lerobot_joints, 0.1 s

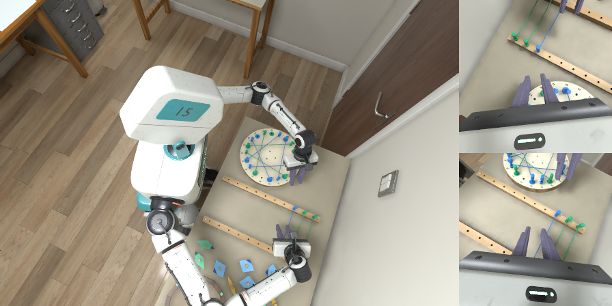R joints 91 54 -94 89 -59 71 114, 496 -186 92, -4 55 -83, 100 8 1, 29. L joints 75 24 -66 85 80 -83 -14, 547 23 94, 13 -37 -92, -94 -33 0, 28. Torso joints 295. Base. Camera 235 -307 1184, 0 36 -93, 99 11 5
{"right_j1.pos": 91.2, "right_j2.pos": 54.3, "right_j3.pos": -93.6, "right_j4.pos": 88.8, "right_j5.pos": -59.2, "right_j6.pos": 71.3, "right_j7.pos": 113.9, "right_grip.pos": 22, "left_j1.pos": 75.5, "left_j2.pos": 23.5, "left_j3.pos": -66.2, "left_j4.pos": 84.5, "left_j5.pos": 80.1, "left_j6.pos": -83.4, "left_j7.pos": -14.1, "left_grip.pos": 22, "t1.pos": 294.5, "forward.pos": 0.0, "left.pos": 0.0, "turn_left.pos": 0.0}

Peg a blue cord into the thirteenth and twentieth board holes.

{"right_j1.pos": 89.4, "right_j2.pos": 58.9, "right_j3.pos": -92.3, "right_j4.pos": 84.6, "right_j5.pos": -56.6, "right_j6.pos": 74.4, "right_j7.pos": 107.4, "right_grip.pos": 22, "left_j1.pos": 76.9, "left_j2.pos": 14.8, "left_j3.pos": -67.2, "left_j4.pos": 76.2, "left_j5.pos": 78.9, "left_j6.pos": -82.8, "left_j7.pos": -16.1, "left_grip.pos": 22, "t1.pos": 294.6, "forward.pos": -0.1, "left.pos": 0.0, "turn_left.pos": 0.0}
